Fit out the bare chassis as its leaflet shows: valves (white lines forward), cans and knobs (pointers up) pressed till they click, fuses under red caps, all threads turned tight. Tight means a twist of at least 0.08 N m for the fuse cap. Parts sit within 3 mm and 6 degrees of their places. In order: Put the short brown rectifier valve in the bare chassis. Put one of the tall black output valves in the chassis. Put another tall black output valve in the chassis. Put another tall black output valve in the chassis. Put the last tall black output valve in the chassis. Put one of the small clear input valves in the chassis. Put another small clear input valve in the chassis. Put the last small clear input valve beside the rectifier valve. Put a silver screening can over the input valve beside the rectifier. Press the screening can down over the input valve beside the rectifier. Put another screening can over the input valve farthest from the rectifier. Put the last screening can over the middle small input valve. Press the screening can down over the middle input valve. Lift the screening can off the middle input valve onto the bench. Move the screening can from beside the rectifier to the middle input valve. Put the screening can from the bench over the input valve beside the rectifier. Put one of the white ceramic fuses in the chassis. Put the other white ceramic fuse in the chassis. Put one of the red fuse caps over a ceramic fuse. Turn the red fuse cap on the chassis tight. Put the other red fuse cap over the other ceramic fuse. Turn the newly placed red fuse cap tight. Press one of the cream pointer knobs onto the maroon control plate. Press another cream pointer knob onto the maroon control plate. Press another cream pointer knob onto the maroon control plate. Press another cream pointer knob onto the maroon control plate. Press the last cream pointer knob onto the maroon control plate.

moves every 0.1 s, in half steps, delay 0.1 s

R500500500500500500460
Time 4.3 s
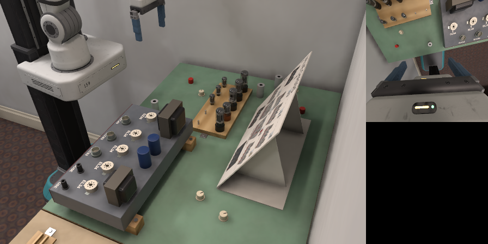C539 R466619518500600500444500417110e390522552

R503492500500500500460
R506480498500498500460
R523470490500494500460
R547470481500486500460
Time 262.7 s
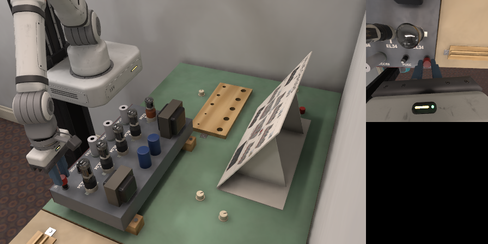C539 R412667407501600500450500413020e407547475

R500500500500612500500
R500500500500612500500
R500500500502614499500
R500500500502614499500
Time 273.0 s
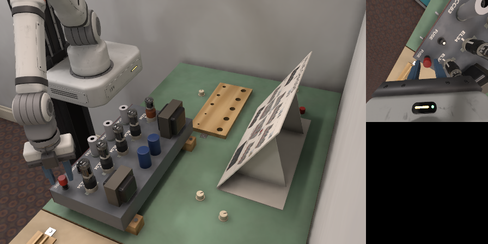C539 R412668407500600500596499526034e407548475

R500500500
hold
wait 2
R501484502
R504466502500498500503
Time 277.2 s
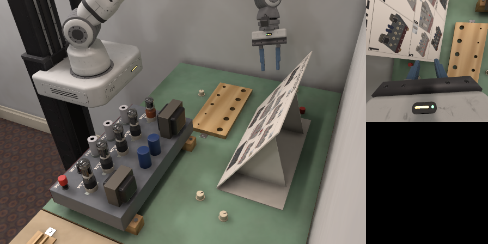C539 R570657512503587452402511515037e486564541

R595560503492468517500
R591564491492472514500
R581572479495480510500
R570580469496488505500
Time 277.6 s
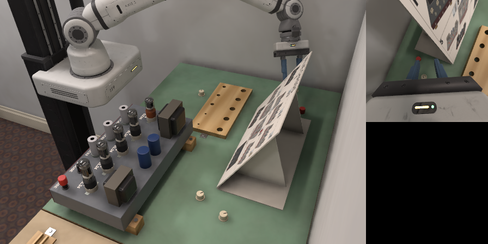C539 R590670511503585448400500495037e500591541

R547580466
R527572472499498498500
R510550482
R503530493
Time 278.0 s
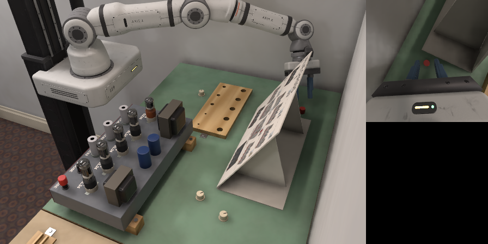C539 R597685506504585447400499492037e504614539

R502510499
R500504500
hold
hold
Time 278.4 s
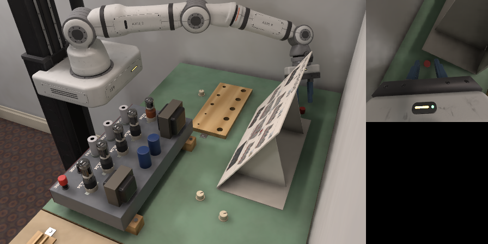C539 R597686506504585447400500492037e504615539

hold
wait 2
R500516500
R501530497
R501536497
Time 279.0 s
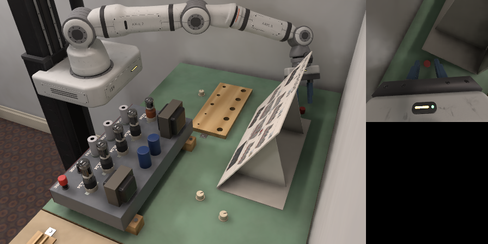C539 R597690505504585447400500492037e504618539

R499528498
R498514501
R500504500
hold
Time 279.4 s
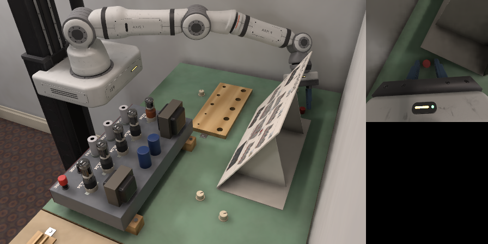C539 R597693505504585447400500492037e504621539

R500500500500500500477
hold
hold
hold
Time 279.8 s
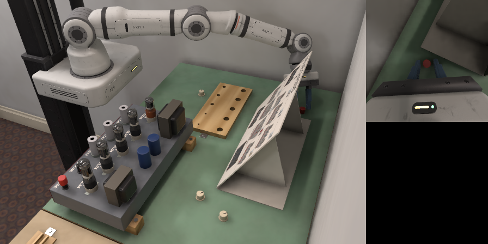C539 R597693505504585447400500492025e504622539

hold
hold
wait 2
R498484501
R496466505
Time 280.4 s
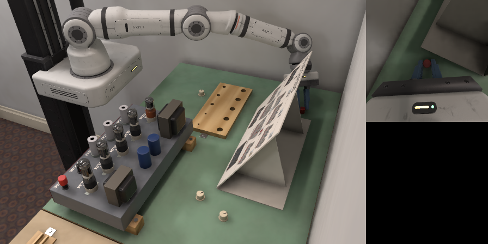C539 R597693505504585447400500492020e504620539

R483440515500498500500
R466424525500496500500
R449414531500492500500
R434418531501490502500
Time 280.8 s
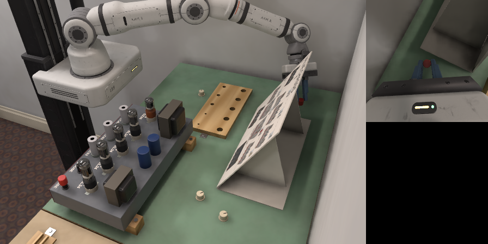C539 R592680509506584447401500490020e501595541

R423424528501488502500
R416428523501488502500
R412432517501486502500
R408438507501486502500
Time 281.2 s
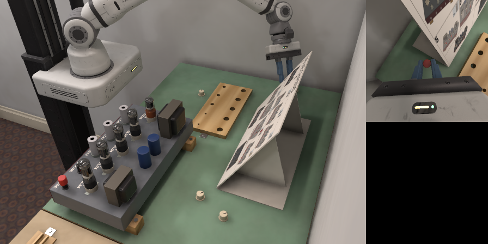C539 R576664514511585448402500480020e487566543

R404444500501486502500
R403448494498486501500
R400452486498484501500
R399456480501484502500
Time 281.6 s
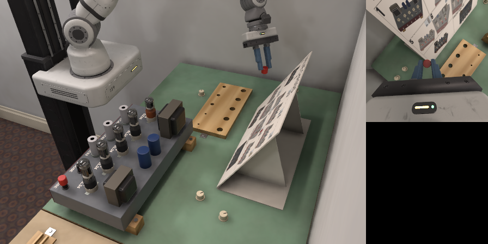C539 R556653514517584449405501469020e470546542

R400460475501484502500
R400462470501484502500
R401466465498484501500
R401470460498484501500
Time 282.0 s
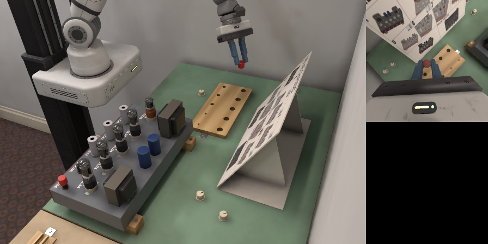C539 R535645509523585452409500458020e450533539

R401474457500484500500
R404476454501482502500
R404480451501482502500
R405482448500484500500
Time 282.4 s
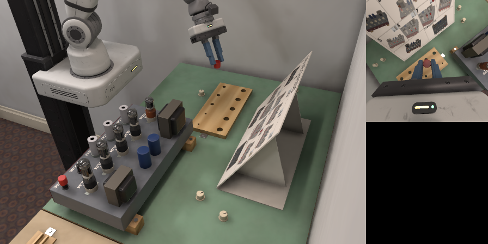C539 R514639499529585456416500446020e430525537

R407484444498484501500
R408486441498482501500
R410490440500482500500
R412492441500484500500
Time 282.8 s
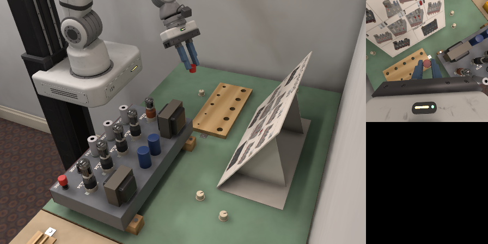C539 R495637488535585460423500436020e412522538

R430496451498488501500
R451498462498492501500
R462498469499492503500
R462496469499492503500
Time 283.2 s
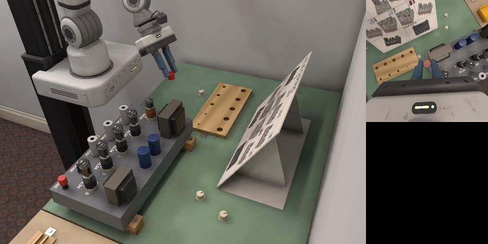C539 R481636479538585462429501430020e406522540

R461498470498492501500
R461500470498492501500
R460502468500492500500
R460502468500492500500
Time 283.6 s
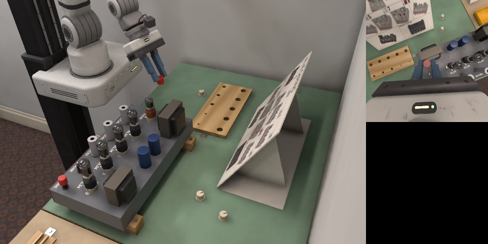C539 R473636473539585464433500426020e405521541

R460502468500492500500
R453504461498490501500
R437506447498488501500
R425510436500486500500
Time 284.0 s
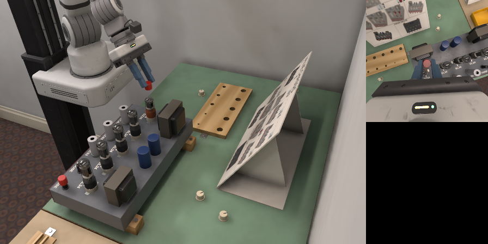C539 R464636465542584467438500422020e406522539

R418512428500486500500
R417514426499486503500
R419518425499486503500
R421522424498486501500
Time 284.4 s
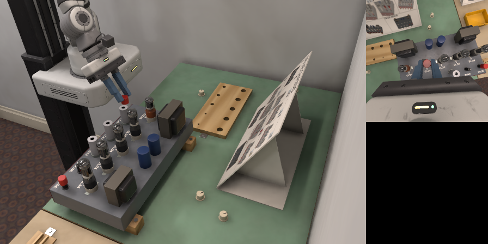C539 R447639450545585472446501416020e407523527

R422526423498486501500
R424530425499488503500
R426536426501490502500
R433544429500492500500
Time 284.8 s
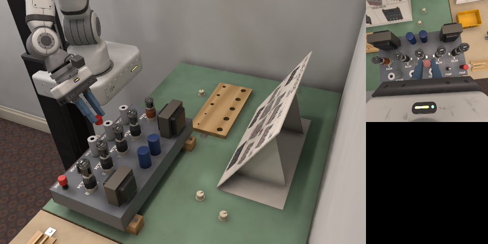C539 R431644434548585476455500411020e403528508

R440554433
R455562450
R473566472
R488558488
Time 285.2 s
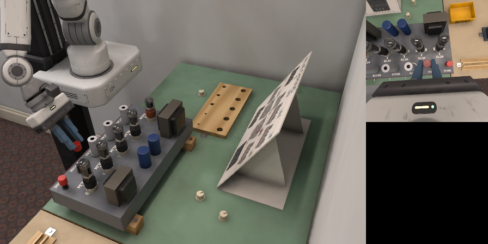C539 R420656422549584478457501410020e398536491

R498540497
R500522500
hold
hold
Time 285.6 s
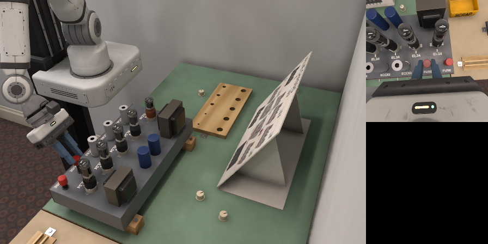C539 R419664421548584477457500410020e397539487

hold
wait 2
R503502501
R503506501
R503508501
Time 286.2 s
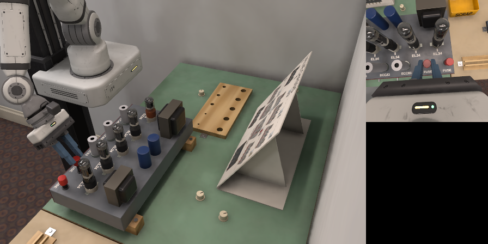C539 R420664421548584477457500410020e397539487

R500506500
R500506500
R500510500
hold
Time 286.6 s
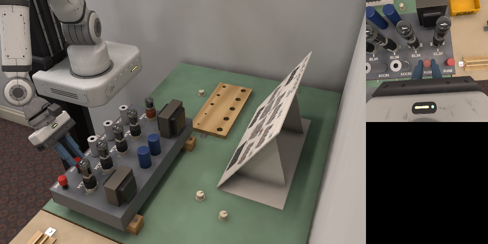C539 R420665421548584477457500410020e397540485

hold
hold
R500502500500500500518
hold
hold
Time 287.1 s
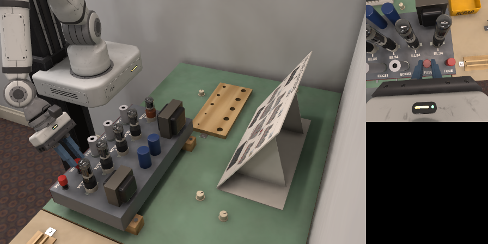C539 R420666421549584477457500410020e397540485

hold
hold
hold
hold
